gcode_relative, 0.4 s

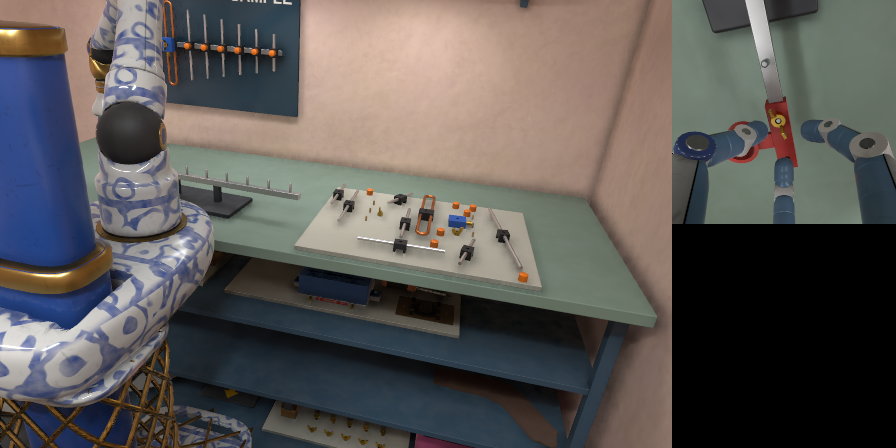R 425 328 116, -1 0 -100, -72 69 1, 34, tips 0 -25 147, 22 12 147, -22 12 147. Base. Camera -657 -536 500, 89 20 -41, 25 -97 6

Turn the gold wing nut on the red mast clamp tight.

G91 G1 X1.8 Y-1.7 Z-0.3 A0.0 B0.1 C-3.9 S23.4
M100 (thumb) 0.0 5.2 -0.1
M100 (index) -5.1 -3.0 0.1
M100 (middle) 5.8 -3.4 -0.4
